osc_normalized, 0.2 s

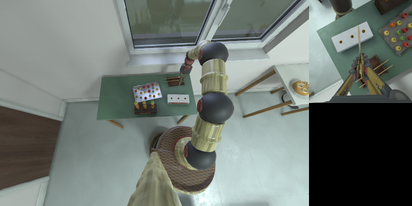R 647 56 159, -28 7 -96, 23 97 0, 4. Base. Camera 36 202 1083, 35 6 -93, 18 -98 0

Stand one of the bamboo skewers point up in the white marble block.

[-0.056, -0.041, 0.056, 0.012, 0.161, 0.256, 1.00, 0.000, 0.000, 0.000]
